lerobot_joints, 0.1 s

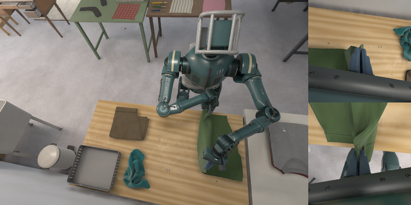R joints 78 7 -91 125 -105 88 -77, 236 56 965, 2 13 -99, 26 -96 -12, 3. L joints 88 18 -78 74 68 -73 46, 637 31 1089, 50 -22 -84, -22 -97 12, 2. Torso joints 438. Base. Camera 715 -148 2035, -41 -17 -90, -15 98 -11
{"right_j1.pos": 78.5, "right_j2.pos": 6.7, "right_j3.pos": -91.1, "right_j4.pos": 124.8, "right_j5.pos": -105.3, "right_j6.pos": 88.2, "right_j7.pos": -77.4, "right_grip.pos": 3, "left_j1.pos": 88.4, "left_j2.pos": 18.3, "left_j3.pos": -77.9, "left_j4.pos": 74.5, "left_j5.pos": 68.0, "left_j6.pos": -72.9, "left_j7.pos": 46.0, "left_grip.pos": 2, "t1.pos": 438.3, "forward.pos": 0.0, "left.pos": 0.0, "turn_left.pos": 0.0}

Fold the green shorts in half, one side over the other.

{"right_j1.pos": 78.5, "right_j2.pos": 6.7, "right_j3.pos": -91.1, "right_j4.pos": 124.7, "right_j5.pos": -105.2, "right_j6.pos": 88.2, "right_j7.pos": -77.3, "right_grip.pos": 0, "left_j1.pos": 88.5, "left_j2.pos": 18.3, "left_j3.pos": -77.9, "left_j4.pos": 74.5, "left_j5.pos": 68.0, "left_j6.pos": -72.9, "left_j7.pos": 46.0, "left_grip.pos": 0, "t1.pos": 438.3, "forward.pos": 0.0, "left.pos": -0.3, "turn_left.pos": 0.0}
